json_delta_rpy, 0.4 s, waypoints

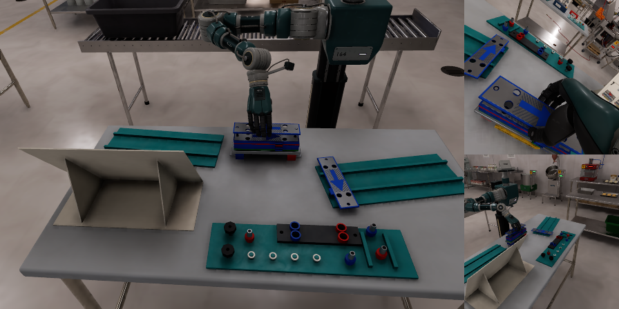R 398 -295 121, -1 11 -99, 100 2 0, 51, tips 15 13 124, 21 79 125, 4 79 125, -12 79 122, -28 75 109. Base. Camera 1254 -326 751, -75 -8 -66, -7 100 -4

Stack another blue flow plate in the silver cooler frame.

{"arm": {"position": {"x": -0.9, "y": 1.0, "z": -28.5}, "rotation": {"roll": 0.7, "pitch": -0.6, "yaw": 0.5}, "grip": 0.38, "thumb": {"thumb_x": 0.6, "thumb_y": 12.0, "thumb_z": -1.0}, "index": {"index_x": 0.0, "index_y": -6.5, "index_z": -0.5}, "middle": {"middle_x": 0.0, "middle_y": -3.6, "middle_z": -0.1}, "ring": {"ring_x": 0.1, "ring_y": -2.0, "ring_z": -0.1}, "little": {"little_x": 0.0, "little_y": -0.2, "little_z": 0.0}}, "base": {"forward": 0.0, "left": -0.1, "turn_left": 0.0}}
